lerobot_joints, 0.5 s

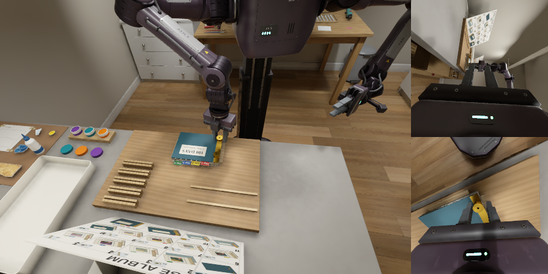R joints 118 49 -143 125 -55 -2 -172, 365 -235 66, 0 0 -100, 52 86 0, 32. L joints 24 88 -93 117 39 43 -38, 337 195 133, 48 -88 0, 0 0 100, 24. Torso joints 795. Base. Camera 908 -266 663, -68 -3 -73, 4 100 -8
{"right_j1.pos": 117.5, "right_j2.pos": 48.9, "right_j3.pos": -142.7, "right_j4.pos": 124.8, "right_j5.pos": -54.6, "right_j6.pos": -2.0, "right_j7.pos": -171.9, "right_grip.pos": 29, "left_j1.pos": 23.9, "left_j2.pos": 88.3, "left_j3.pos": -93.4, "left_j4.pos": 116.9, "left_j5.pos": 38.8, "left_j6.pos": 43.4, "left_j7.pos": -38.2, "left_grip.pos": 22, "t1.pos": 795.1, "forward.pos": 0.0, "left.pos": 0.0, "turn_left.pos": 0.0}

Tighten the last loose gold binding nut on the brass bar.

{"right_j1.pos": 120.5, "right_j2.pos": 46.5, "right_j3.pos": -146.2, "right_j4.pos": 125.1, "right_j5.pos": -52.1, "right_j6.pos": -0.6, "right_j7.pos": -172.2, "right_grip.pos": 29, "left_j1.pos": 23.9, "left_j2.pos": 88.5, "left_j3.pos": -93.4, "left_j4.pos": 117.1, "left_j5.pos": 38.8, "left_j6.pos": 43.4, "left_j7.pos": -38.2, "left_grip.pos": 22, "t1.pos": 793.7, "forward.pos": 0.0, "left.pos": 0.2, "turn_left.pos": 0.0}
